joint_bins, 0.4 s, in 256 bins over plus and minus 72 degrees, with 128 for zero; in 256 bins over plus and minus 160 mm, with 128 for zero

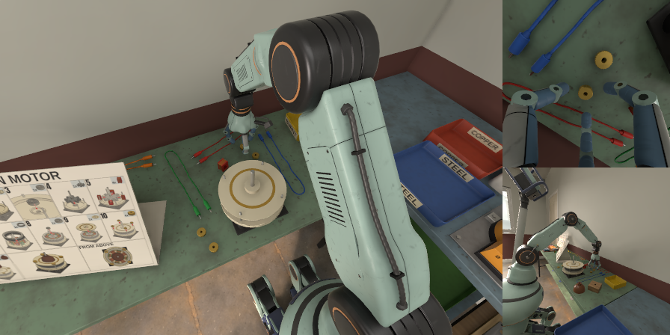R joints 2 32 87 1 50 -110, 534 -14 33, 0 0 -100, -31 95 0, 59, tips 0 -38 146, 33 19 146, -32 19 147. Torso joints 163. Base. Head -25 55. Camera 46 179 623, 52 -24 -82, -42 -91 0

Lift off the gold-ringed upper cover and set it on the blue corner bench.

127 111 133 128 140 137 108 128 128 128 128 128 128 128 128 128 128 128 128 128 128 128
